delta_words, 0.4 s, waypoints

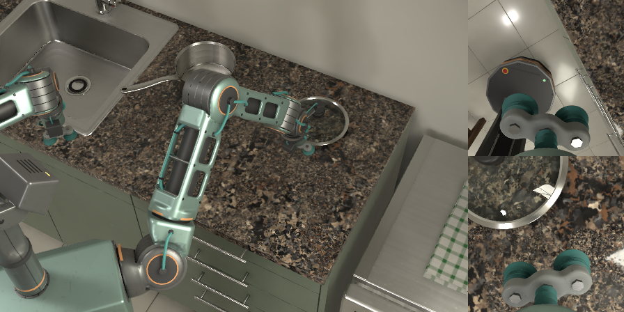R 120 1544 1154, 19 94 28, 81 1 -58, 40. L -469 1355 1053, 0 100 0, 96 0 27, 40. Camera 1615, -3 81 59, 100 4 0

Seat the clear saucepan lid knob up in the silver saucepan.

R right 13 down 11 away 64 L right 0
